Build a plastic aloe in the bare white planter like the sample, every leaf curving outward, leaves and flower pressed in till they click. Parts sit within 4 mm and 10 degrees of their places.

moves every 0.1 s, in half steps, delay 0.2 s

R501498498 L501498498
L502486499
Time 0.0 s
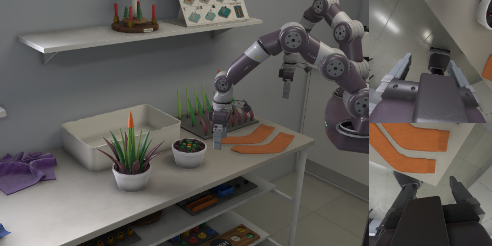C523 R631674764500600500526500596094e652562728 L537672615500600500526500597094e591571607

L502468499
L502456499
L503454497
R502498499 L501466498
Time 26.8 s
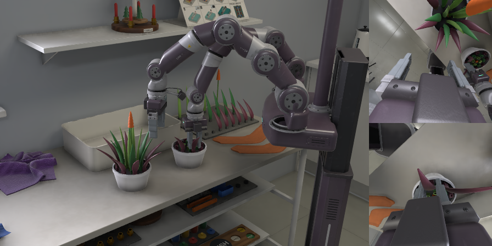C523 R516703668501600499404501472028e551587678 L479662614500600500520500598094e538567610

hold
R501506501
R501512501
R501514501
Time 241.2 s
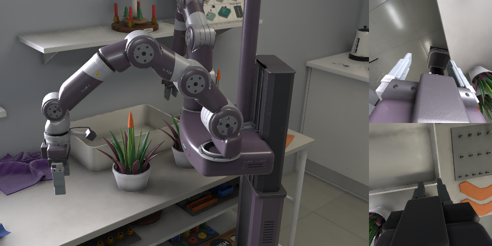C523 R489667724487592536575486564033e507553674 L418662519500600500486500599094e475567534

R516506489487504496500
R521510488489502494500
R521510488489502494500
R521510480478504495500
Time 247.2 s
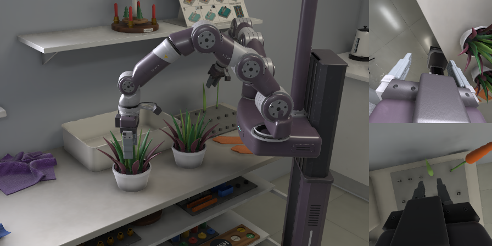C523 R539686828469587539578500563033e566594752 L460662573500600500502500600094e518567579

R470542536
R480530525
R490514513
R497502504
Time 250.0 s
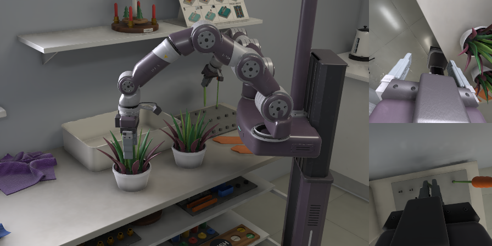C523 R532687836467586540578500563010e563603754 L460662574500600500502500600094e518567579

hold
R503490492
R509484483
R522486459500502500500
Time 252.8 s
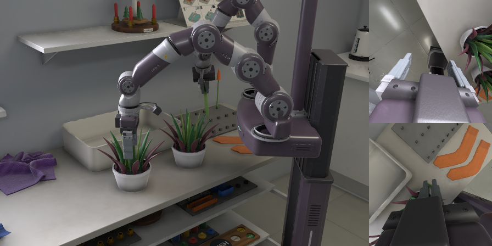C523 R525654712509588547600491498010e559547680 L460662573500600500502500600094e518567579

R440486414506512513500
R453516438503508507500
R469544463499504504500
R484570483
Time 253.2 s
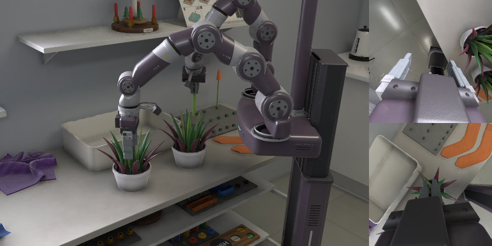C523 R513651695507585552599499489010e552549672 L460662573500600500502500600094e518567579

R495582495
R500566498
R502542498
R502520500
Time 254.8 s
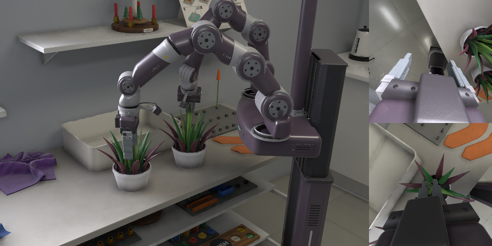C523 R511670693506586551599500488013e538559669 L460662573500600500502500600094e518567579

R509518505
R507524505
R505526505
R504520503
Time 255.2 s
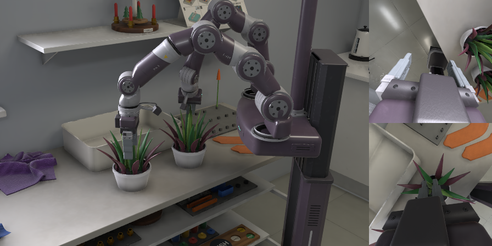C523 R512673694506586551599500488013e536561669 L460662573500600500502500600094e518567579

R504512501
R502510498
R502510500
R502508500
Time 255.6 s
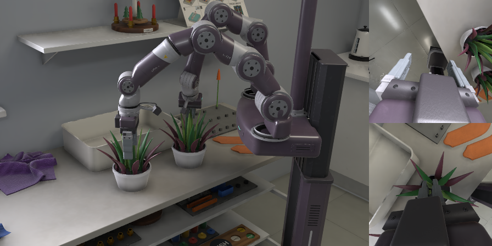C523 R512677694506586551599500488013e534564669 L460662573500600500502500600094e518567579

R502506500
hold
hold
hold
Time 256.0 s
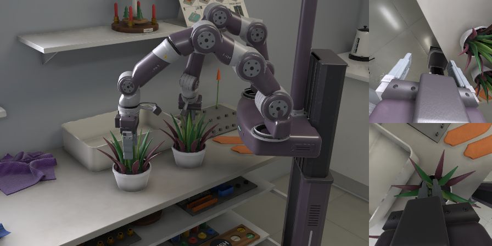C523 R512679694506586551599500488013e533565668 L460662573500600500502500600094e518567579

R502506500
R502512500
R502514500
R502514500
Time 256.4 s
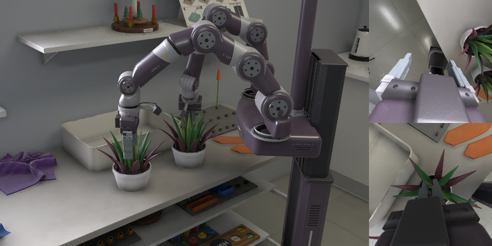C523 R512680694506585552599500488013e532566668 L460662573500600500502500600094e518567579

R502514500
hold
hold
R502508500
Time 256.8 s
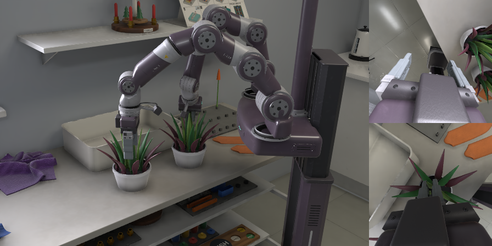C523 R512680694506585553599500488013e532567668 L460662573500600500502500600094e518567579

R502500500496500499511
hold
hold
R504496499
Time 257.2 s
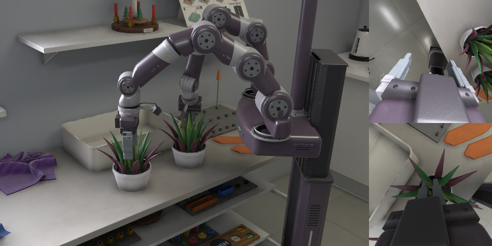C523 R512680694506585552599500488024e532567668 L460662573500600500502500600094e518567579

R504494499
R502484500
R502468502
R505440509
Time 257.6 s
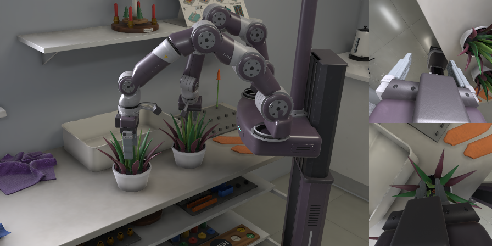C523 R512679694506586551599500488024e533565668 L460662573500600500502500600094e518567579

R509416518
R521412536
R530422555
R539440579500498498500
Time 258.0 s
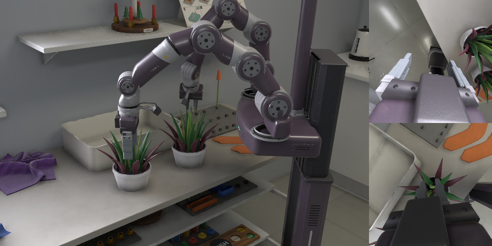C523 R513666697505586551599500489024e541557671 L460662573500600500502500600094e518567579

R546456596501494494500
R553474601498488490500
R555488603494484487500
R555498605488480486500
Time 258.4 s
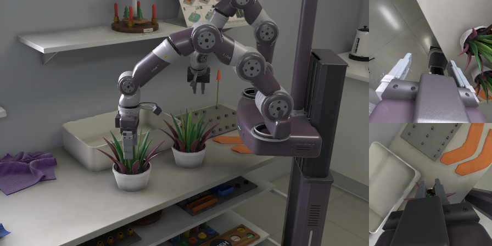C523 R524654717506587549600496494024e559547681 L460662573500600500502500600094e518567579

R555502605484480487500
R555504603481482491500
R555504603479482495504
R555504603482482501500
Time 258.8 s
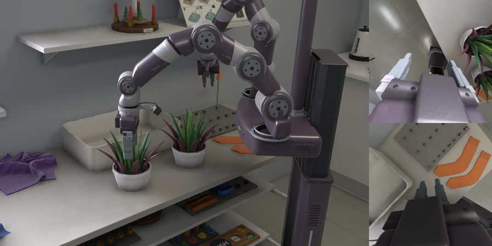C523 R535654739507592538599489509024e562546691 L460662573500600500502500600094e518567579

R555506603485484506504
R557504604489484508500
R557504604494484513504
R559504604504484517500
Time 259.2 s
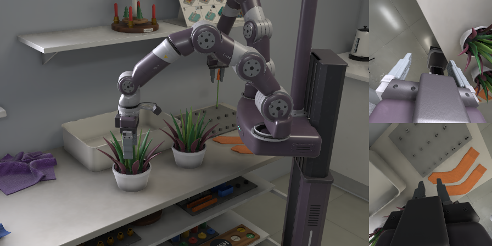C523 R546656761499597525597495523032e565547707 L460662573500600500502500600094e518567579

R559506604509484518503
R559506604516484517500
R557508606524482518500
R552508607530482517500
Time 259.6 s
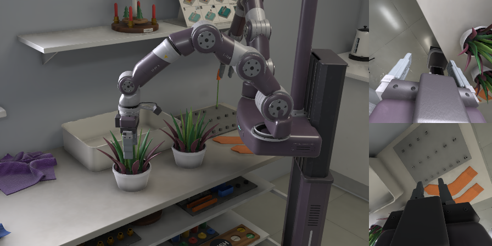C523 R558657784483594528593507535039e574553721 L460662574500600500502500600094e518567579

R550512611532482515500
R539516613534482513500
R527522613537482512500
R509530613533482509500
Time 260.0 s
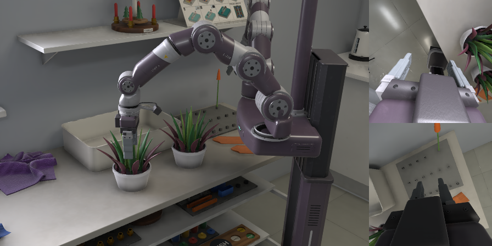C523 R568660808467584544586508550039e583565733 L460662574500600500502500600094e518567579

R493536610529482507500
R477538598522488503500
R468536578512494502500
R470528552
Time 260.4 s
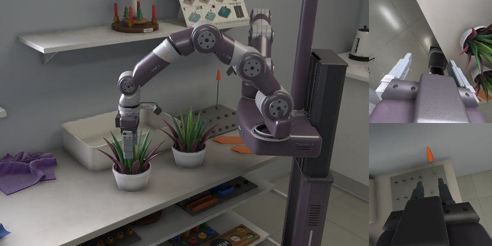C523 R567668832457572554579501562039e586584746 L460662574500600500502500600094e518567579

R479518529
R490506513
R497502504
hold
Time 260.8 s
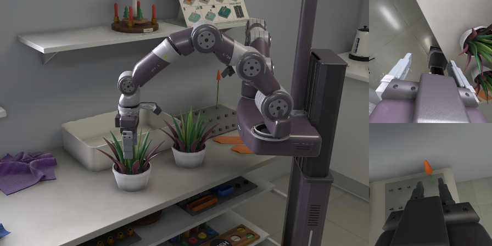C523 R562673840456571555578500562039e583593751 L460662574500600500502500600094e518567579

hold
hold
hold
hold
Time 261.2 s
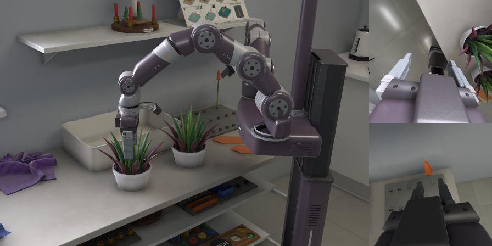C523 R562673840456571555578500562039e583593751 L460662574500600500502500600094e518567579

R501496494
hold
hold
hold
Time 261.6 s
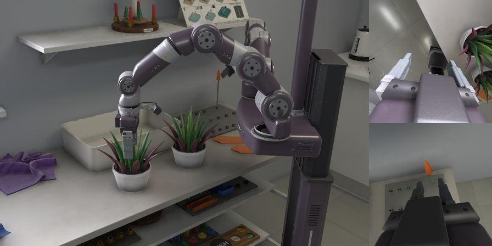C523 R562673840456571555578500562039e583593751 L460662574500600500502500600094e518567579

R493506509
R480514523
R466524539
R458532550
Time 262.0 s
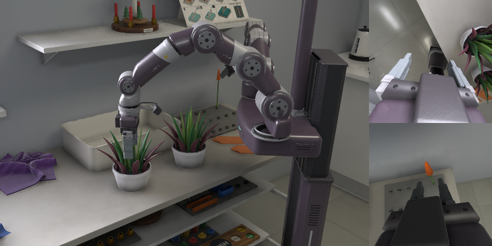C523 R559675842456571555578500562039e582596753 L460662573500600500502500600094e518567579

R465528541
R480516525
R492502511
hold
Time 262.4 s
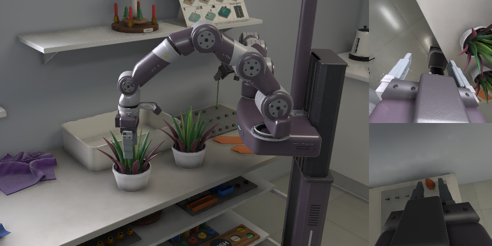C523 R552681851456571555578500562039e578610757 L460662574500600500502500600094e518567579

hold
R502498498502500502461
hold
R503498496500500500500
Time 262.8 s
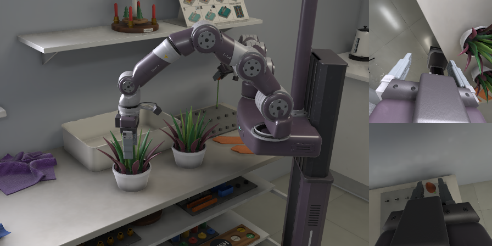C523 R552681852456571555578500562034e578611757 L460662573500600500502500600094e518567579

hold
hold
R503494496
R503490496
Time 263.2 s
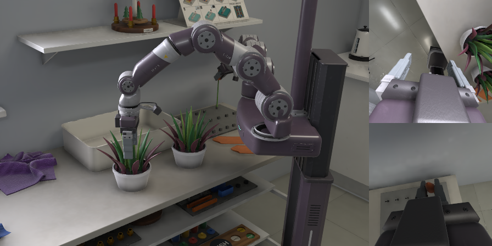C523 R552681852456571555578500562021e578611757 L460662574500600500502500600094e518567579

R503482496
R503476496
R503474496
R503474496
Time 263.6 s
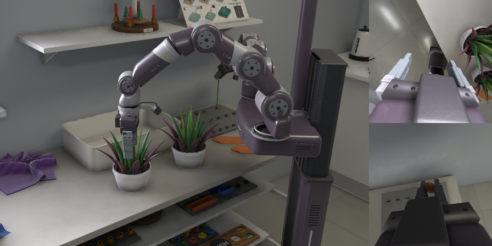C523 R552678852456571555578500562021e578609757 L460662574500600500502500600094e518567579

R500478498
R500482500
R502488498
hold
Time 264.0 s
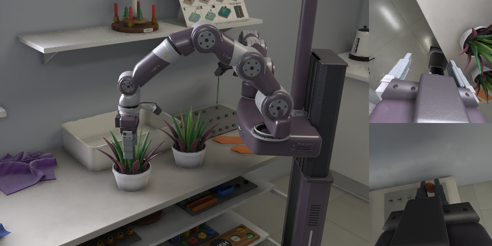C523 R552674852456571555578500562021e578606756 L460662574500600500502500600094e518567579

hold
hold
R499490492
R497480481
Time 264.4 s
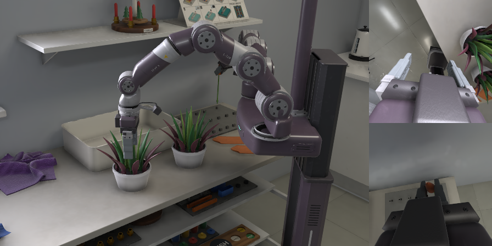C523 R552673852456571555578500562021e578605756 L460662574500600500502500600094e518567579

R491474452
R485474423
R481470400
R477470385496498499500e486404445 Le500502502
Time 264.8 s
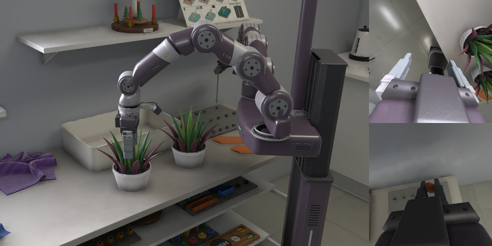C523 R550669843456570556579500562021e577592751 L460662574500600500502500600094e518567579

R473470383492498499500
R469472384488498498500
R463472385484498496500
R461470385481498493500
